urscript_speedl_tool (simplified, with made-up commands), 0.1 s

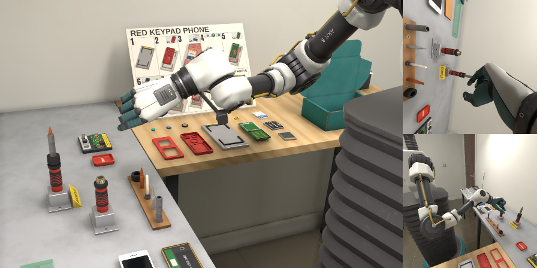R -148 403 899, -70 60 39, -50 -2 -87, 9, tips 15 30 124, 15 64 125, 6 44 75, -10 40 66, -22 39 60. Base. Camera 583, 1 42 91, 100 -3 0

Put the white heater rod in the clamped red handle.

speedl(in_tool([0.092, -0.031, 0.028, 0.32, 0.99, 0.61]), a=5)
rq_move(230)
set_thumb([0.000, 0.000, 0.000])
set_index([0.000, 0.000, 0.000])
set_middle([0.000, 0.000, 0.000])
set_ring([0.000, 0.000, 0.000])
set_little([0.000, 0.000, 0.000])
set_base([0.000, 0.000, 0.00])
